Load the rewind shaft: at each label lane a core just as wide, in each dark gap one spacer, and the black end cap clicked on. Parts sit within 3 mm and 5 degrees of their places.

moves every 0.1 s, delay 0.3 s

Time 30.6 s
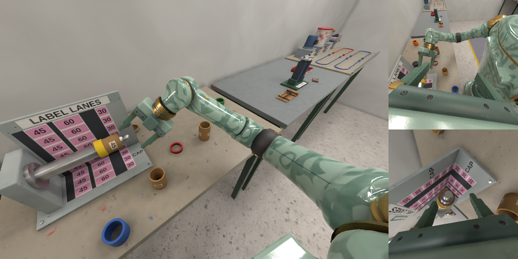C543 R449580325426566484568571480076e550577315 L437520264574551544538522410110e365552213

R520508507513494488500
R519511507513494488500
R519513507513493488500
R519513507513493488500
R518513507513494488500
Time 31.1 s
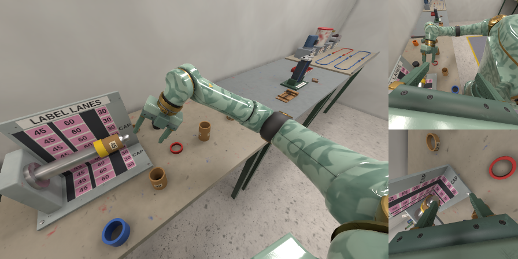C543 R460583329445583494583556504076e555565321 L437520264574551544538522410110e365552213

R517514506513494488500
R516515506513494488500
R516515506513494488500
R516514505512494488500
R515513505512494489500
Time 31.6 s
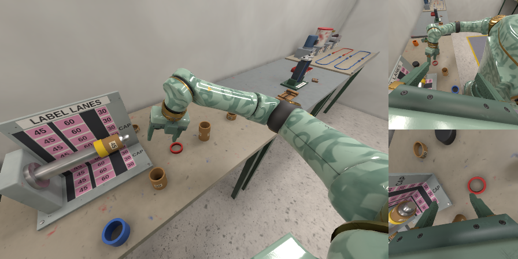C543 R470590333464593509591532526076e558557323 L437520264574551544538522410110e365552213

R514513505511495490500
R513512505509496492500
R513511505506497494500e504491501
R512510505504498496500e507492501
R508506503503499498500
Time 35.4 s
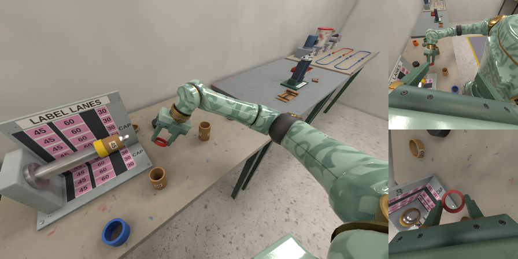C543 R465596335443581487581558509052e562567319 L437520264574551544538522410110e365552213

R487489496485504512500
R487489496485504512500
R487489495485505511500
R487489495485505511500
R488489495486505511500
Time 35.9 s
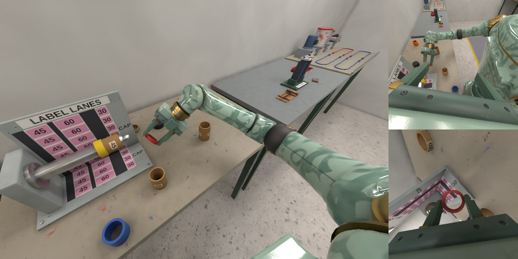C543 R458591334426561473566573485052e560575316 L437520264574551544538522410110e365552213

R489490495487504511500
R490490496488503510500
R491491496490503508500
R491492496492502506500
R491492495495501504500
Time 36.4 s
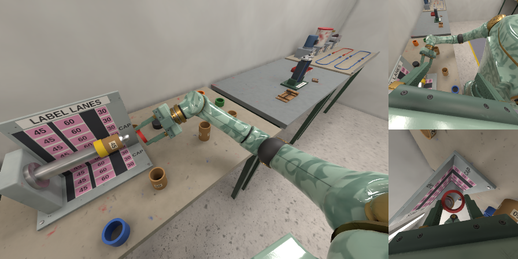C543 R451586332413536467548578459052e556583311 L437520264574551544538522410110e365552213

R494495497497501502500
hold
hold
hold
R493499495501500500500
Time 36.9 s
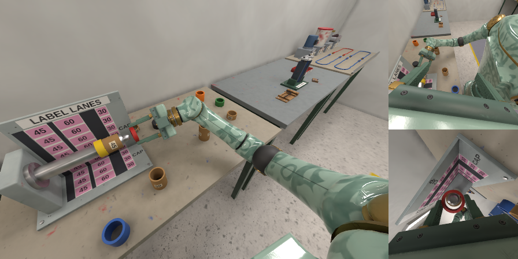C543 R446582330409523466539576448052e553587308 L437520264574551544538522410110e366552213

R487499490
R486499489
R489499490
R491499492
R491499493
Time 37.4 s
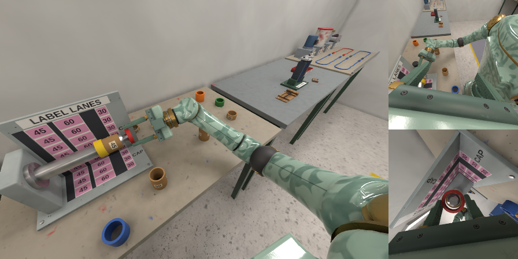C543 R443582327409523466539576448052e551588307 L437520264574551544538522410110e366552213

R490499492
R491499492
R495499495
R498499498500500500500
hold
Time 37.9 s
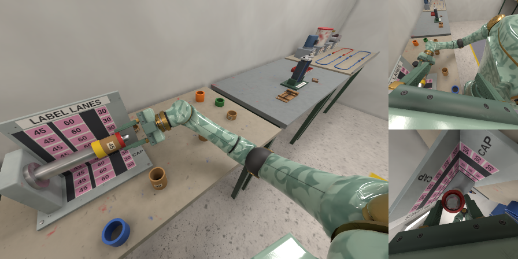C543 R437582323409523466539576448052e547588307 L437520264574551544538522410110e366552213

hold
R500499499500500500524
hold
hold
hold
hold
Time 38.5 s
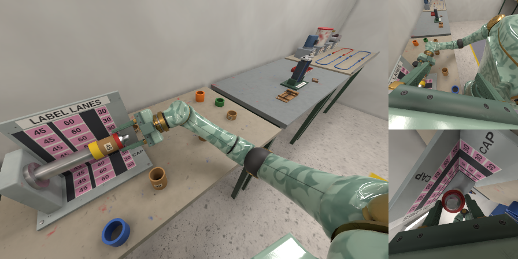C543 R436582323409524467539576448069e546588307 L437520264574551544538522410110e365552213

hold
R506497496503499498500
R512494492507497495500
R513494491511495493500
R512496491513494491500
R512499491514493490500
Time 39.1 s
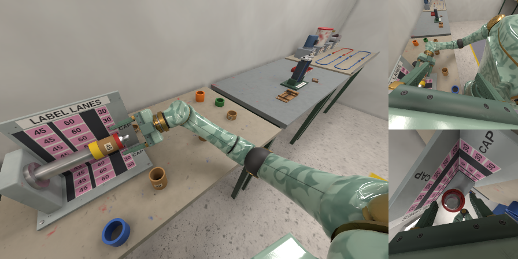C543 R437581322409525466540577450076e547588307 L437520264574551544538522410110e366552213

R512501490515493490500
R512502489516493490500e503481512
R513503490516493490500e502481511
R513503490515492489500
R513504491515493489500
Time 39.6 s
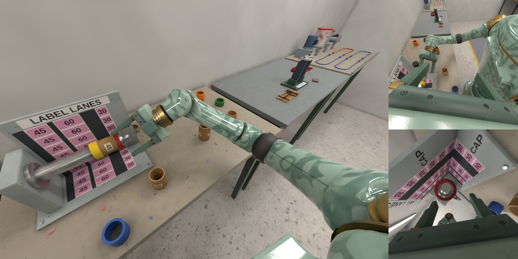C543 R443580317419547466557578473076e552579314 L437520264574551544538522410110e365552213

R512505490515493490500
R512506491515493490500
R512506492515493489500
R513507492516493489500
R513507492516493490500
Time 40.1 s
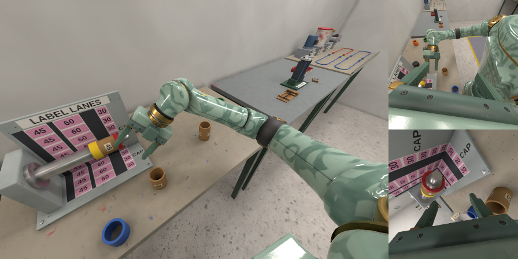C543 R450582312434570472572569502076e553568319 L437520264574551544538522410110e365552213

R513506492515493490500
R513505493515493490500
R514505494515493489500
R514505494515493489500
R514505494515492490500
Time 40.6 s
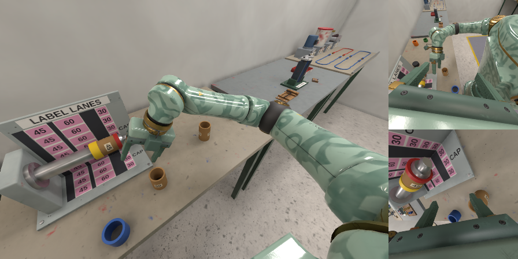C543 R456585308452587487582549529076e551557323 L437520264574551544538522410110e365552213

R514504494515493490500
R513503494515493490500
R512502494513494491500
R511501494511495492500
R512501493508496494500
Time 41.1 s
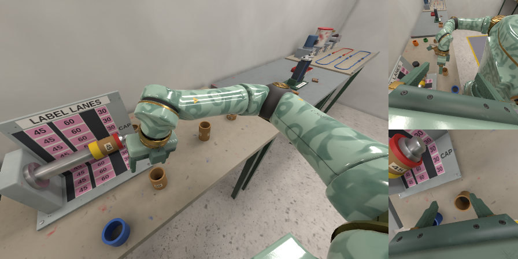C543 R464588305470595508583522551076e547545325 L437520264574551544538522410110e365551213

R511500492506497496500
R508500495
R503500498501500499500
hold
hold
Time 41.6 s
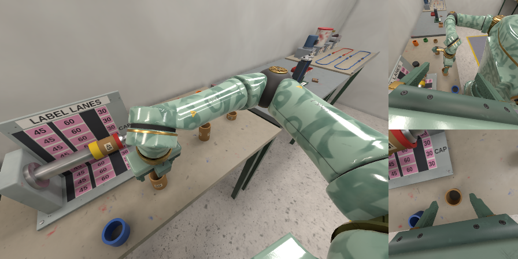C543 R470589302481595523580501560076e542536325 L437520264574551544538522410110e365552213

R497508501
R495517502
R495522502
R495521503
R496519502
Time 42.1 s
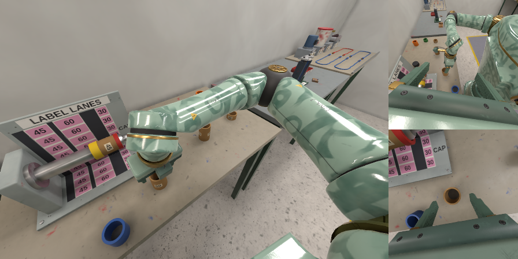C543 R470590302482595524580500560076e541536325 L437520264574551544538522410110e365552213

R498516502
R499512501
R499508501
R500504500
hold
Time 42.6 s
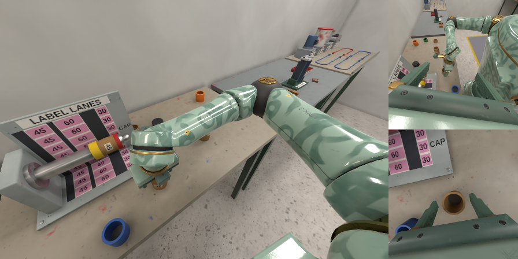C543 R468601303482595524580500560076e540543324 L437520264574551544538522410110e365551213

hold
R500500499500500500466
hold
hold
hold
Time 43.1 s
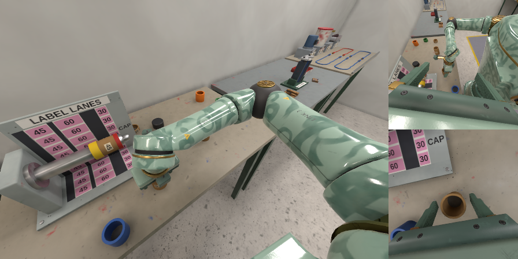C543 R467603303482595524580500560076e540545324 L437520264574551544538522410110e365551213

hold
R500499500500500500493
R500499500500500500504
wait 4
R501493504497501502500
R501488508493502504500
R500487508490504507500
R499488507488505508500
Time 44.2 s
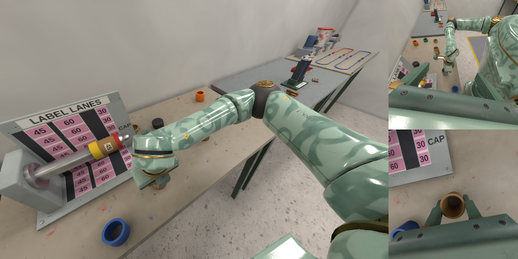C543 R467603303482595524580500560047e540545324 L437520264574551544538522410110e366551213

R498489508486506509500
R498490508485506509500
R498491509485506509500
R497492510485506509500
R497493511485506510500
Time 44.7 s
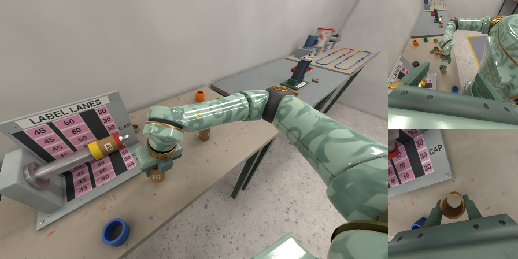C543 R467597307472596508583520552047e551549325 L437520264574551544538522410110e366552213

R496493511485506510500
R496493511485506510500
R496494511485506510500
R496495512485506509500
R495495512485506509500
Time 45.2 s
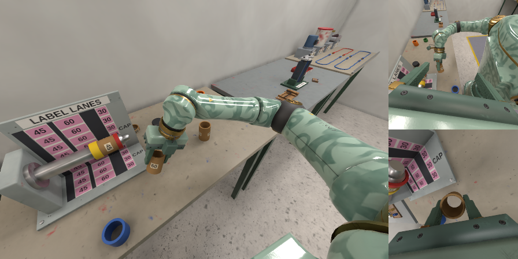C543 R465594313455588486582547533047e561558322 L437520264574551544538522410110e365551213

R494494512486507510500
R494493512486507510500
R494492512485507510500
R493492511485507510500
R492491511485507509500
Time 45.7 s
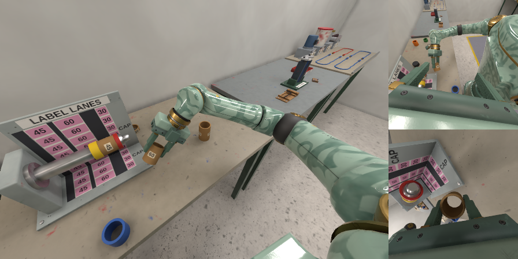C543 R463591319438572470574567508047e565566319 L437520264574551544538522410110e365551213

R492491511486506509500
R492491512486506510500
R492492512485507510500
R492492511486507509500
R492493510487506508500
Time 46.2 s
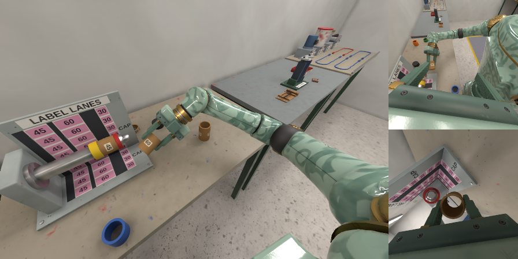C543 R459587326423551462560577480047e564574316 L437520264574551544538522410110e365551213

R491493508489505508500
R491495507491505507500
R490496507493504505500
R490498507495502503500
R493499503
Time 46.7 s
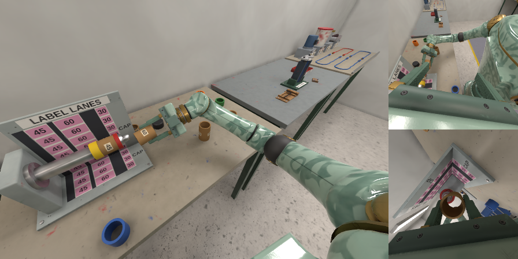C543 R455583332412528462544578455047e561581312 L437520264574551544538522410110e365551213

hold
hold
hold
R493498494500501500500
R486498489500501499500
